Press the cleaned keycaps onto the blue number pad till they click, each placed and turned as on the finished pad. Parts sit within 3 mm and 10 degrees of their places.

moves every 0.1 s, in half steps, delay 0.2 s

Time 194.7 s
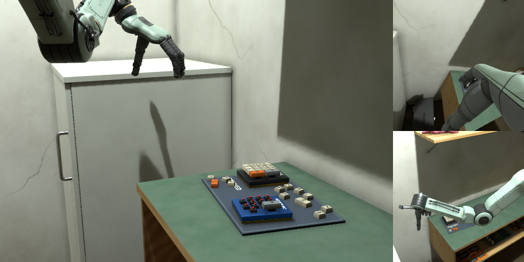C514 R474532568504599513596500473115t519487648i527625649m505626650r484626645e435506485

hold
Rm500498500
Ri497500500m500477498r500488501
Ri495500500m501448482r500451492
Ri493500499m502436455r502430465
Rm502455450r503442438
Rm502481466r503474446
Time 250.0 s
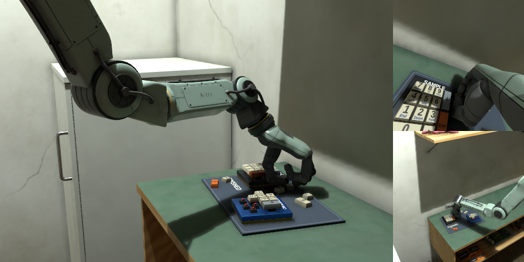C514 R557598502500600500600500494002t522541629i524571631m508552589r487548580e463527442

Rt500502498i500497498m500500497r500500498
Rm500500496r500500496
Rt500504499i500496499
Rm500500496r500500496
Ri501496498m500500496r500500497
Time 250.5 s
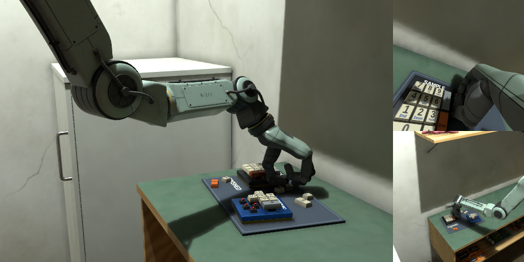C514 R557598502500600500600500494003t522540628i524571631m508552586r487548576e463527442

Rm500500496r500500497
R500500500m500500496r500501497
R499492498500496500500
R496482493500488500500m500501497r500501498
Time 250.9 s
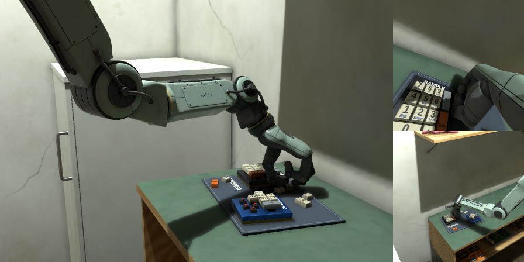C514 R557598502500600500600500494002t522540629i524570631m508552581r487549572e463527442

R490472483500470500500r500501498
R485464476500456500500t500502499i500498500r500501498
R484468472500452500500t500500501i500500502m500499512r500499510
R490482481500468500500t500503501i500497502m500499512
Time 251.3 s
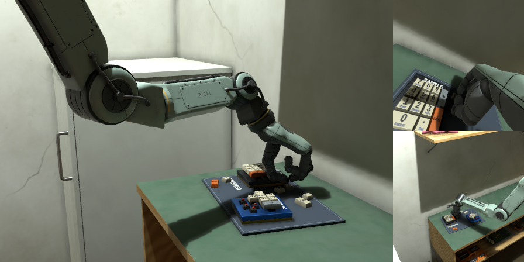C514 R555593499500600500599500510000t523544628i525567629m508553578r487550570e459531435

Rt500503501i500497501r500499508
Rt500504500i500496500
Rt500504500
Rt500500499i500499499
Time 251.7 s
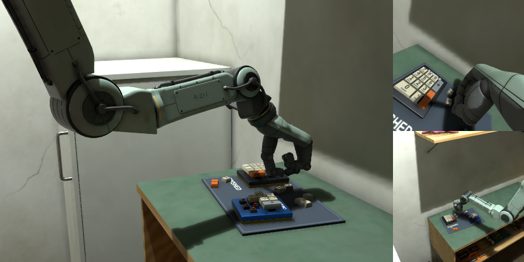C514 R553590496500600500596500529000t523546628i525564631m508552589r487549580e457532431

Rt500502499i501497498m500500498r500500498
Rt500500499i500499499m500500499r500500499
R501500502500502500500t500496500i499505500
R503500505500508500500t500491501i499511500m500500501r500500501
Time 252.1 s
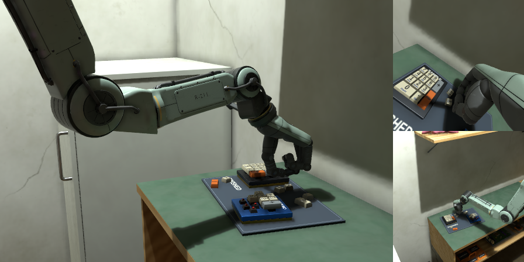C514 R553590496500600500596500528000t522547628i525563630m508552589r487548579e457532431

R504500507500514500500t500491501i499511500
R508502510500520500500
R509504514500524500500
R507510514500522500500
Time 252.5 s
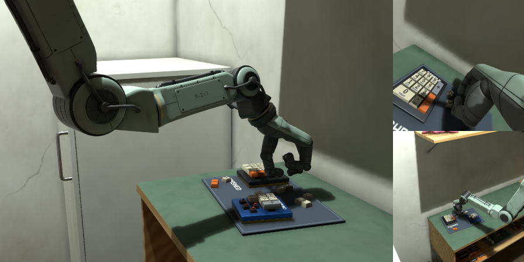C514 R554590497500600500598500521005t522539629i524574630m508552589r487548579e458531434

R506516512500520500500
R504516507500514498500
R503512503
R502506500500502500500
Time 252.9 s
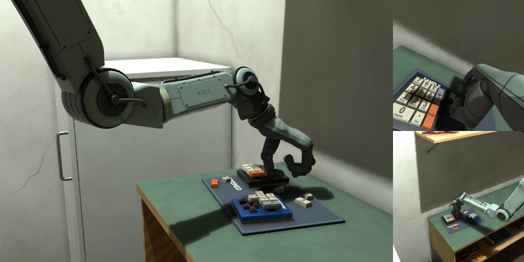C514 R556592500500600500600500504007t522537629i524575630m508552589r487548579e461529438

hold
hold
R501508504
R504516509
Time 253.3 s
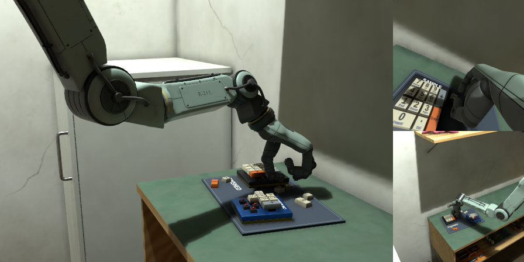C514 R556594500500600500600500503007t522537629i524575630m508552589r487548579e461529438

R504516507
R501514502
R500512500
R500506500
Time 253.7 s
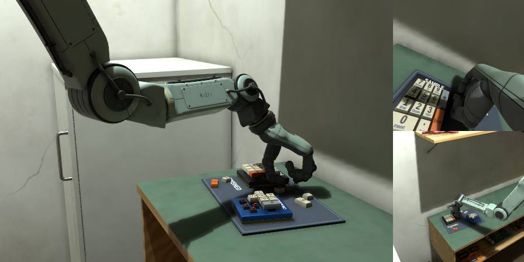C514 R557597502500600500600500503007t522537629i524575630m508552589r487548579e463528440

hold
hold
Rt500503500i500498500
Rt500506500i500495500
hold
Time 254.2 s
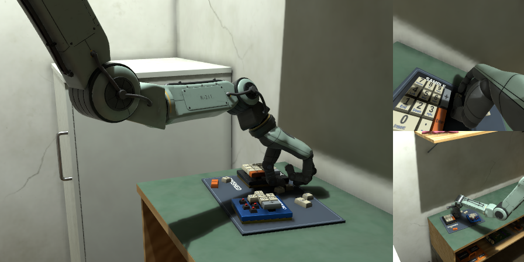C514 R557598502500600500600500503005t522539629i524574630m508552589r487548579e463528440

Ri500495500
Rt500500499i500498499
Rt501502497i501496497m500500497r500500497
Rm500500496r500500496
Rt501505498m500500496
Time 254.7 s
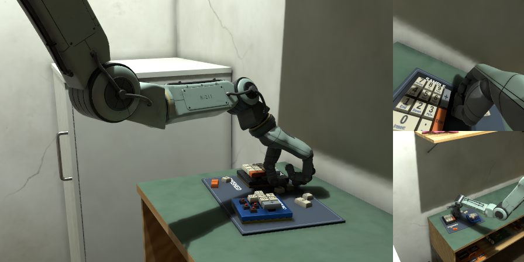C514 R557598502500600500600500503003t522540629i524572631m508552588r487549579e463528440

Rt500505498i500497499m500500496r500500497
Rm500500496r500500497
Rm500500496r500500497
Rm500500496r500501497
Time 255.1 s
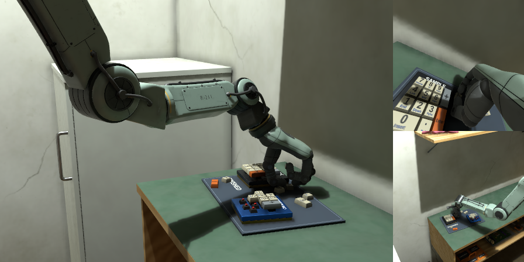C514 R557598502500600500600500503003t523540629i524572630m508552583r487549575e463528440

R499492496500496500500
R496480493500488500500i501496498m500501498r500501498
R490470483500472500500
R486466474500456500500m500501499r500501498
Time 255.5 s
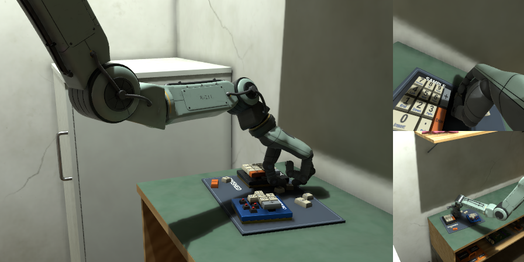C514 R557597501500600500600500505003t522541629i524572631m508553579r487550571e462529438

R482470471500450500500
R482476471500450500500
R484482472500450500500
R484488474500450500500
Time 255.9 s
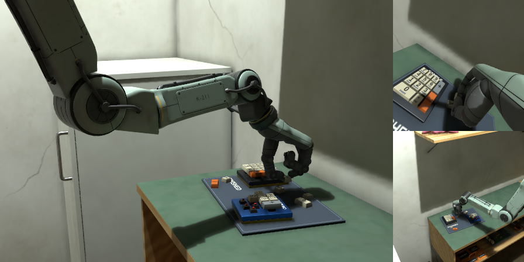C514 R553589495501600500591500542003t522541629i524572630m508554578r487551569e456533429

R482496471500450502500
R483500469500448502500
R483502469500446502500
R483500469500444500500
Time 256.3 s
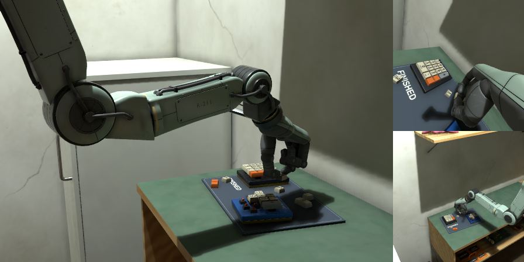C514 R549588490501600500572500570003t522541629i524572630m508554578r487551569e455534424

R481500467500440500500
R478502464500436502500
R478502464500434502500
R482500465500438502500
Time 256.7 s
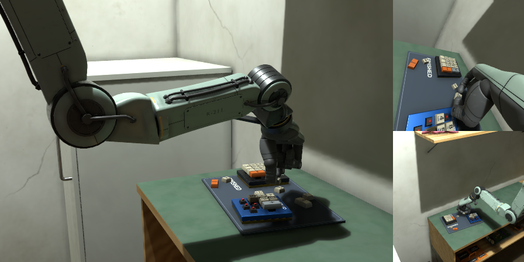C514 R545588482501600500534499594003t522541629i524572630m508554578r487551569e459533421

R484500470497448503500
R490500481497466503500
R494502492500484502500
hold
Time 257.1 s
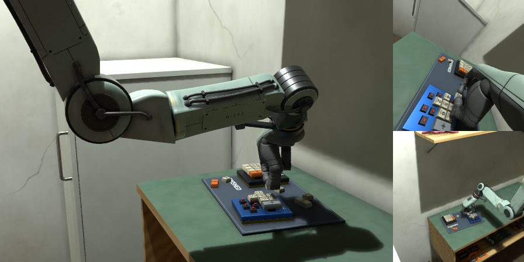C514 R541588476501600501492499600003t522541629i524572630m508554578r487551569e466531421

R499500498498498501500
hold
hold
R500504500500502500500
